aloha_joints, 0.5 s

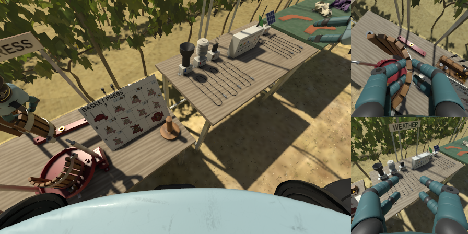R joints 136 103 -112 116 -104 56 -74, 520 -466 577, 88 0 -47, 0 -100 0, 40, tips 19 -28 131, 19 28 131, -19 28 131, -19 -28 131. L joints 73 99 -68 130 -118 93 2, 388 484 427, 25 48 -84, 89 -46 0, 4, tips 19 9 131, 19 -11 131, -19 -10 131, -19 12 131. Torso joints 836. Base. Camera 120 -3 781, 52 -2 -86, -5 -100 0
[1.270, 1.735, -1.193, 2.269, -2.060, 1.629, 0.039, 0.03, 0.019, 0.009, 0.131, 0.019, -0.011, 0.131, -0.019, -0.010, 0.131, -0.019, 0.012, 0.131, 2.382, 1.802, -1.952, 2.018, -1.818, 0.971, -1.290, 0.36, 0.019, -0.028, 0.131, 0.019, 0.028, 0.131, -0.019, 0.028, 0.131, -0.019, -0.028, 0.131, 0.836, 0.000, 0.000, 0.000]

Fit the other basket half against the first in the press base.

[1.160, 1.621, -1.273, 2.046, -2.127, 1.732, 0.414, 0.00, 0.018, -0.014, 0.118, 0.019, 0.025, 0.105, -0.019, 0.028, 0.103, -0.019, -0.024, 0.106, 2.382, 1.803, -1.952, 2.017, -1.817, 0.970, -1.292, 0.36, 0.019, -0.028, 0.131, 0.019, 0.028, 0.131, -0.019, 0.028, 0.131, -0.019, -0.028, 0.131, 0.836, 0.000, 0.000, 0.000]
